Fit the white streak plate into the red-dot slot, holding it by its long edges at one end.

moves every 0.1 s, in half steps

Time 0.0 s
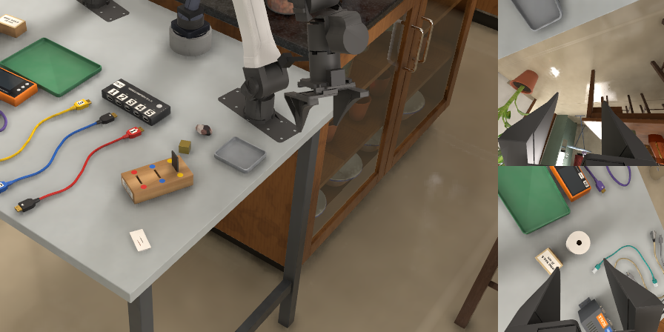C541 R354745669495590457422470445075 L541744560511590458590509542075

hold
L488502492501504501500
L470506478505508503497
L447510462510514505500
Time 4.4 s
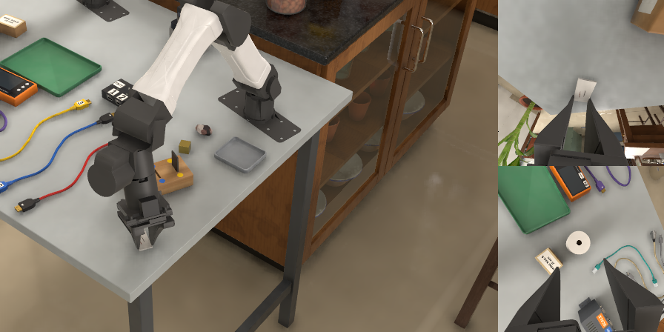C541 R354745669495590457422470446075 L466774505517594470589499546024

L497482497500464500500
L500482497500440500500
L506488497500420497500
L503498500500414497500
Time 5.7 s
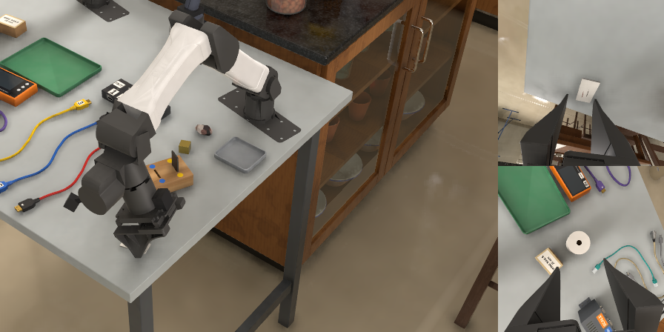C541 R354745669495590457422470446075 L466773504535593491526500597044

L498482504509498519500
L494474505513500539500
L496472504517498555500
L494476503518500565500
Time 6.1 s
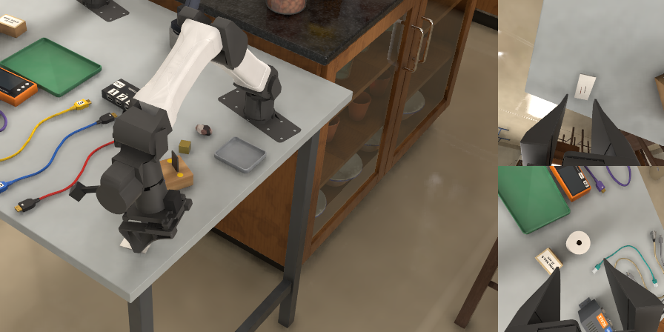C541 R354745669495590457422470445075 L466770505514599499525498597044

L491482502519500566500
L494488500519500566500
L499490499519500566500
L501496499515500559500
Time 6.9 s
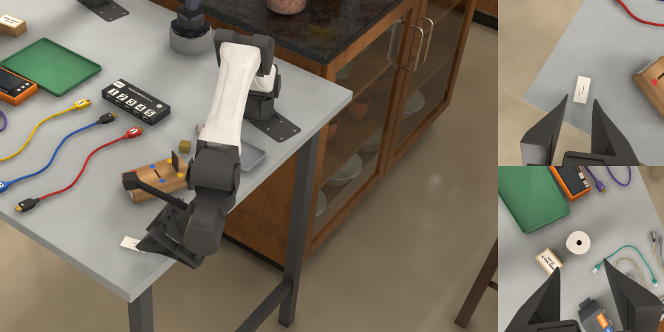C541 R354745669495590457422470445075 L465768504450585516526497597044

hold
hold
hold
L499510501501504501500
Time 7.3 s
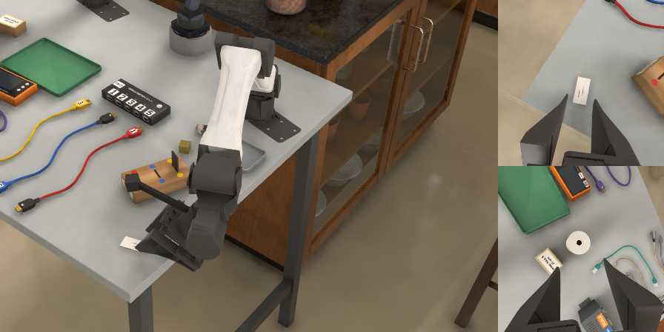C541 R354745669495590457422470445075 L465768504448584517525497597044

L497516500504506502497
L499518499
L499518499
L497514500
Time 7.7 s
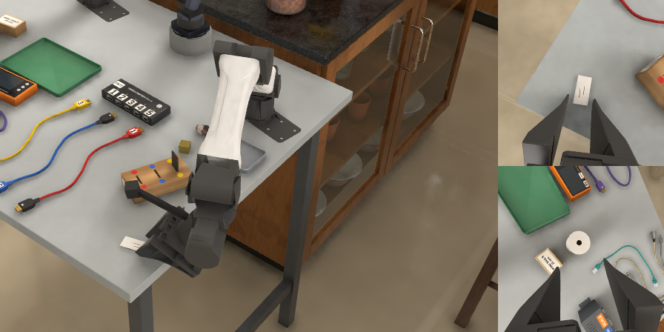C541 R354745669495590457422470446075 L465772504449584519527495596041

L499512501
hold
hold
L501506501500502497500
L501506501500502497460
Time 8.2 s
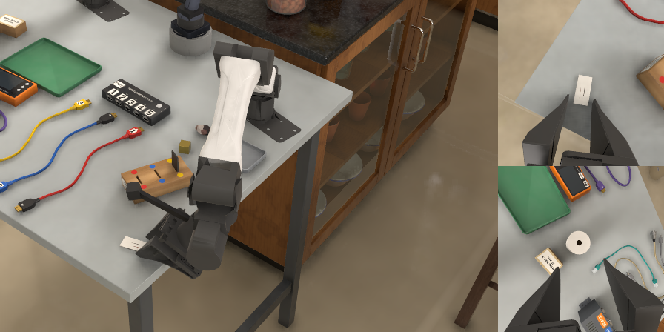C541 R354745669495590457422470446075 L465772504448583519527495596041

hold
hold
hold
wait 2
L500494500492506500500
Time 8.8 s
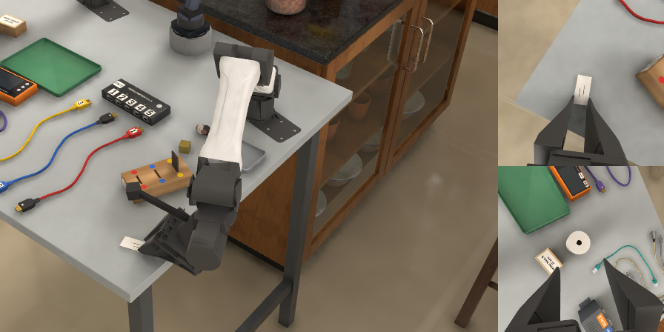C541 R354745669495590457422470446075 L465772504448583520527494596024

L499480501484510501500
L498460507472520501500
L498446515457530503500
L498438528440544502500
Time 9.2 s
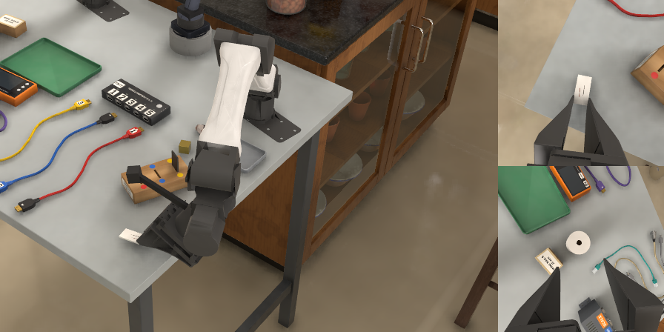C541 R354745669495590457422470445075 L464766506448585512538510592024

L501438540431554500500
L499444549425562497500
L495450555422566494500
L494456559423566491500
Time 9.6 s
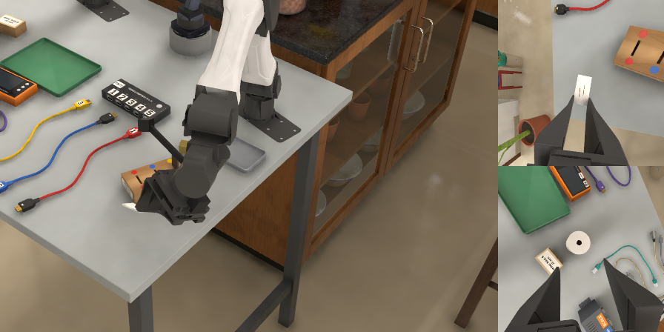C541 R354745669495590457422470446075 L464756513450586494564542564024

L494462559421566490500
L495470561423566488500
L494474559423566486500
L494480559423566483500
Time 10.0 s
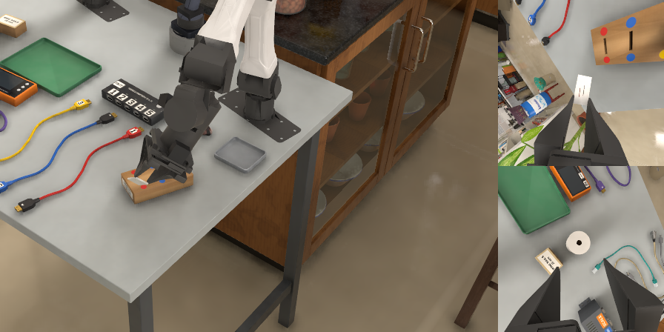C541 R354745669495590457422470446075 L462749525447580471584555498024

L492484558423564483500
L492490558420564483500
L491494556422562481500
L492498548427556482500
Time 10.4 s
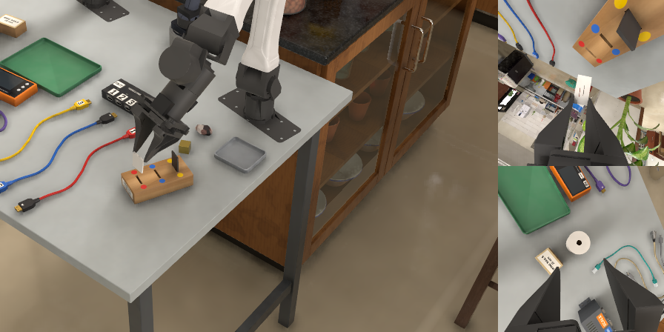C541 R354745669495590457422470446075 L460747536440567457575530441024

L492502539437548484500
L495506531447540486500
L497510527457532488500
L498510518469522490500
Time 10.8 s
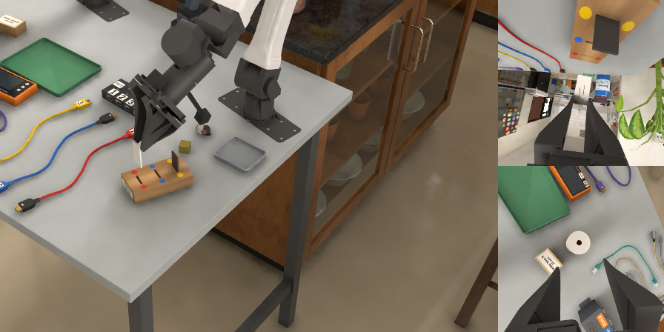C541 R354745669495590457422470446075 L459748543433557452557498418024

L499510511478516493500
hold
L501502501493504498500
hold
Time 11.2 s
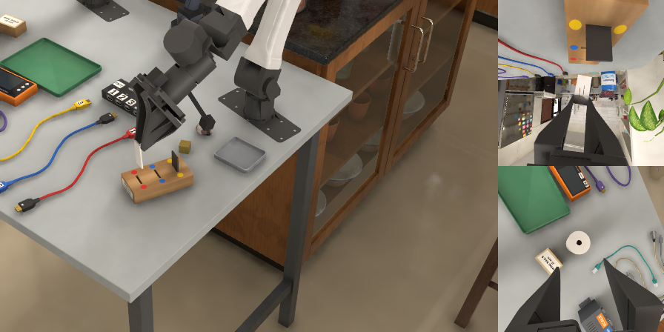C541 R354745669495590457422470446075 L459750545432555452551489415024

hold
L499510496499500499500
L496522493500502497500
L497528494
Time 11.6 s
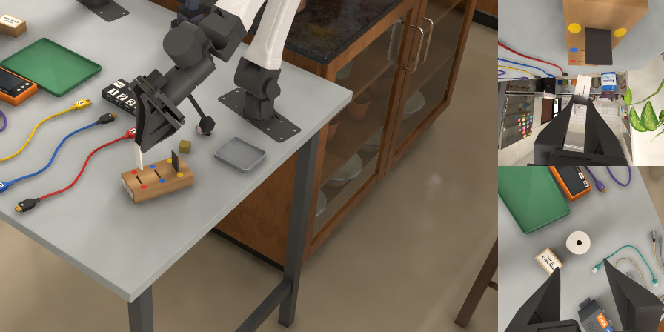C541 R354745669495590457422470445075 L459751544432556452550488414024

L497524497
L497518497
L497514497
L499508499
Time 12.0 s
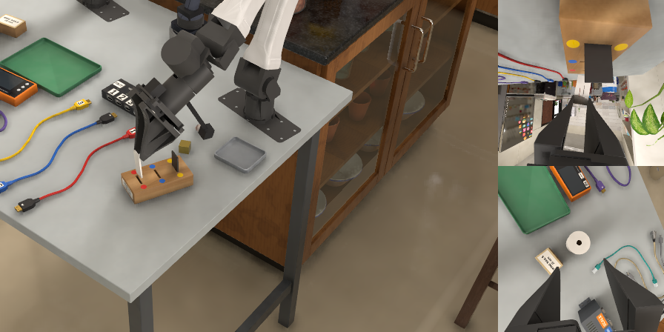C541 R354745669495590457422470445075 L459755544432556453550488414024

L499502499500500500500
hold
hold
L502500496
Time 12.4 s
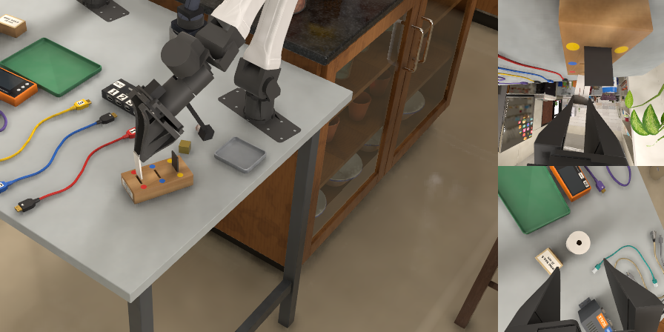C541 R354745669495590457422470445075 L459756544432557453550488414024

L503502495
L503504495500502503500
L502506496
L500506497
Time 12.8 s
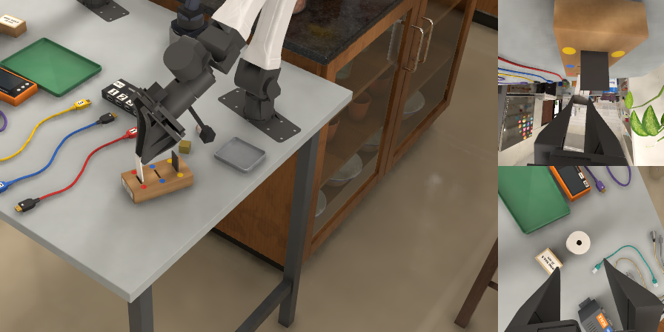C541 R354745669495590457422470446075 L459757543432556453550489414024

hold
L497500500
L494500503
L496502504500500500500
L497502503504500502500
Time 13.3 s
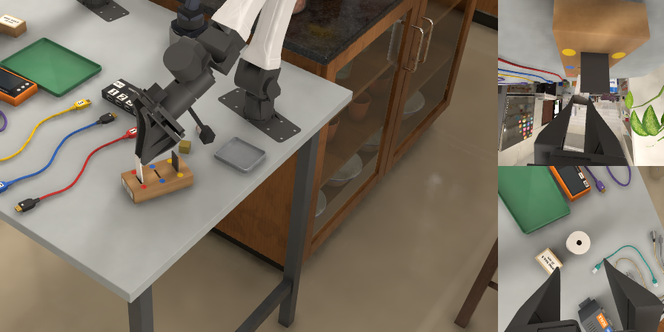C541 R354745669495590457422470445075 L459757544432556453550489414024

L500506500510500505500
L500508497515500508500
L501508499512500508500
hold
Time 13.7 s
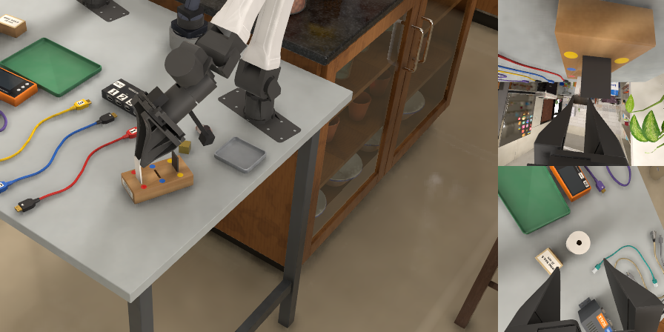C541 R354745669495590457422470445075 L459758543430557457550496413024

hold
hold
L503504497508498503500
L506508495515498508500
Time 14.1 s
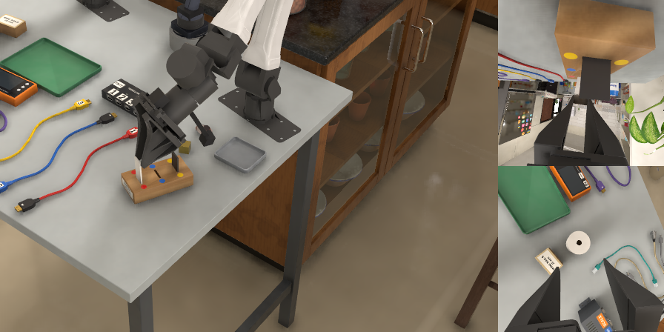C541 R354745668495590457422470445075 L459758543429556458550498414024

L506512495515498508500
L504514496511498506500
L503514497507498502500
L501512499
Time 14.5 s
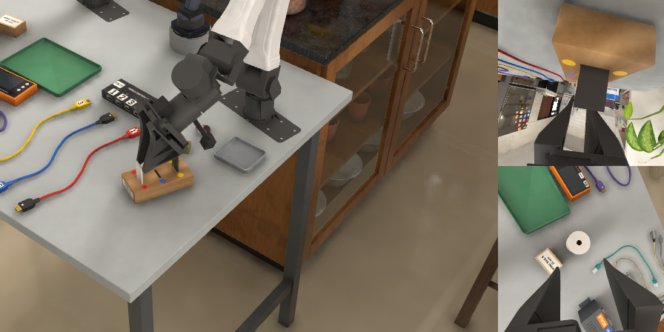C541 R354745669495590457422470445075 L460760542427556461551507414024

hold
L501506499
hold
hold
L503502500501498499524
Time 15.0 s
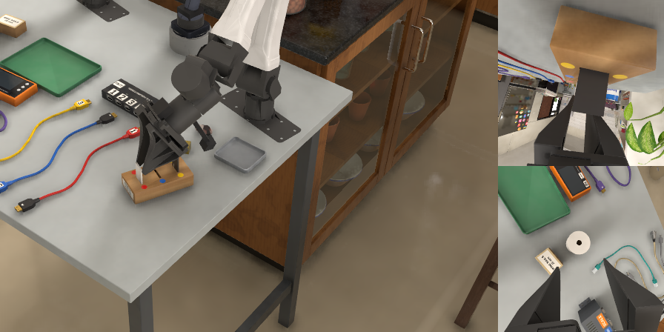C541 R354745669495590457422470445075 L460761542427556462551507414024

L503498500
L503496500
L503490500
L508478503
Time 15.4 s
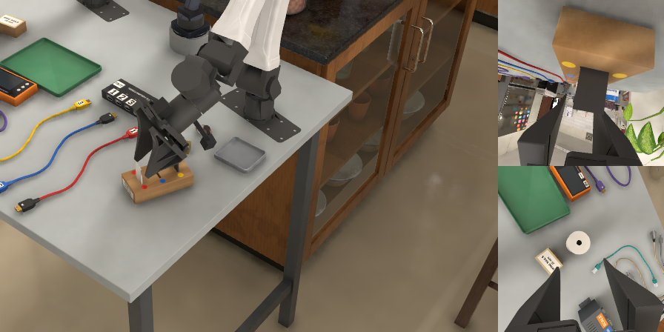C541 R354745669495590457422470445075 L460761542427557462551508414048

L512464505502498496500
L519446507505500490500
L528436510508500485500
L534430518510500481500
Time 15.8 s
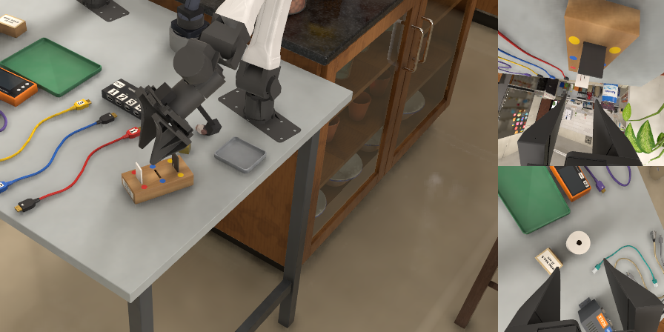C541 R354745669495590457422470445075 L463751543430561463552507415048

L538430522511500479500
L531446520511500482500
L523464514508500488500
L512482508503500492500
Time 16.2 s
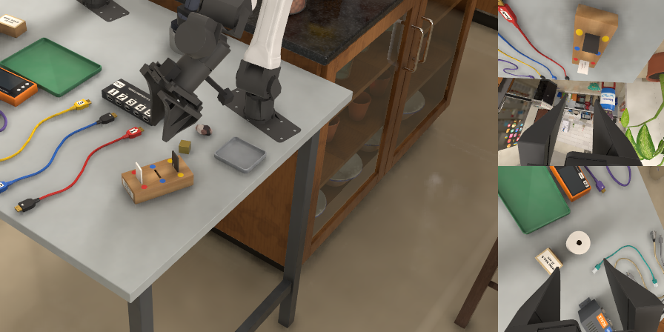C541 R354745669495590457422470445075 L468741547437570467552508415048

L507492502
hold
hold
hold
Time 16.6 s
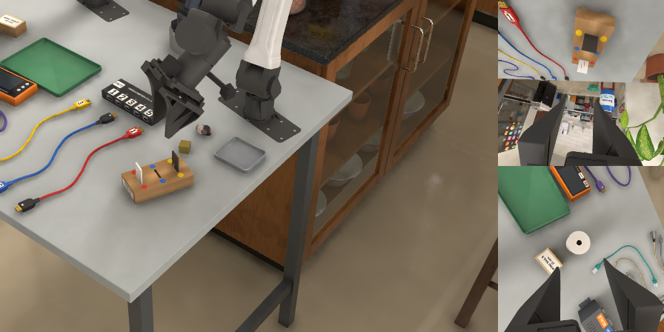C541 R354745669495590457422470446075 L469740547438571467553507415048

hold
hold
hold
hold
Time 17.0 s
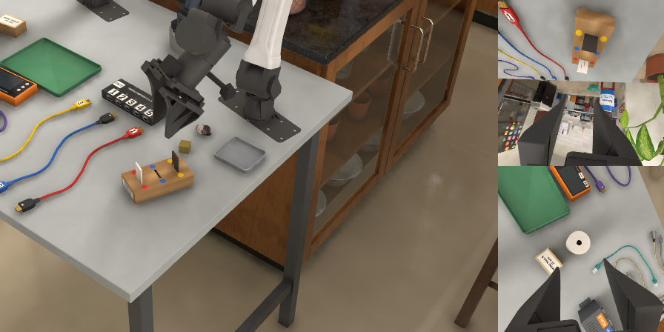C541 R354745669495590457422470446075 L469740547438571467553507415048

hold
hold
hold
hold
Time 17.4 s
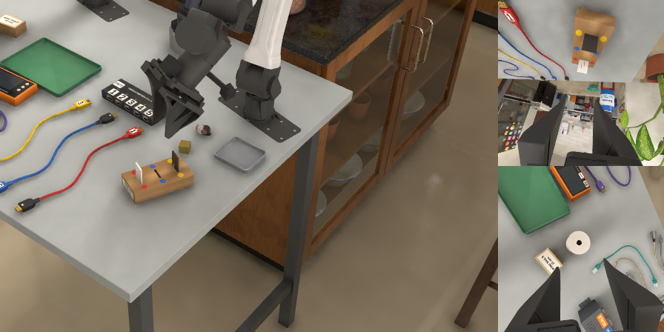C541 R354745669495590457422470446075 L469740547438571467553507415048

done
